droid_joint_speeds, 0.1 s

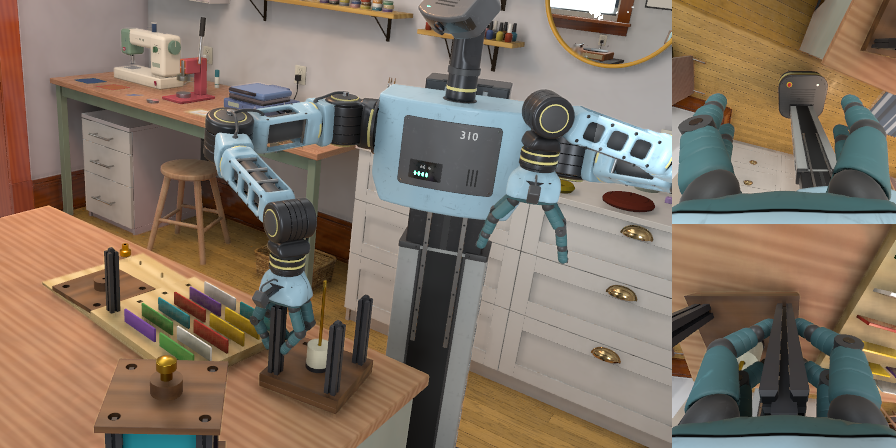R joints 88 43 -99 91 -91 79 -31, 511 -193 80, 0 0 -100, -17 -99 0, 13, tips 18 -14 130, 19 15 130, -19 6 127, -19 -5 127. L joints 101 53 -77 122 -72 105 -18, 371 169 277, 0 0 -100, 0 -100 0, 112, tips 19 66 131, 19 -66 131, -19 -66 131, -19 66 131. Torso joints 722. Base. Camera 1513 147 712, -90 -24 -36, -28 96 8

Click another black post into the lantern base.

[0.00, -0.01, 0.00, -0.02, 0.00, 0.00, -0.01, 1.00, 0.000, -0.086, 0.026, 0.000, 0.131, 0.046, 0.000, 0.076, 0.030, 0.000, -0.076, 0.030, 0.00, 0.00, 0.00, -0.01, -0.01, 0.00, -0.01, 0.00, 0.000, 0.000, 0.000, 0.000, 0.000, 0.000, 0.000, 0.000, 0.000, 0.000, 0.000, 0.000, 0.001, 0.000, 0.000, 0.00]
